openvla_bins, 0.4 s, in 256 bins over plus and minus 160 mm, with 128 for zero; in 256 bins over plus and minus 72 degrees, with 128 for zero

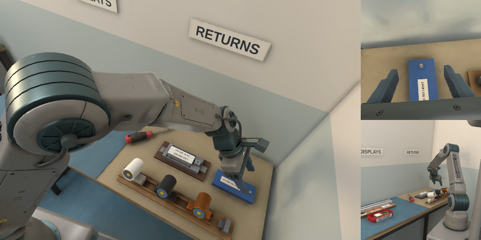R 201 175 590, 48 77 43, -44 63 -64, 72. Camera 1433, 12 -67 -73

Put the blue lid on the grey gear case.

132 149 147 128 128 128 166
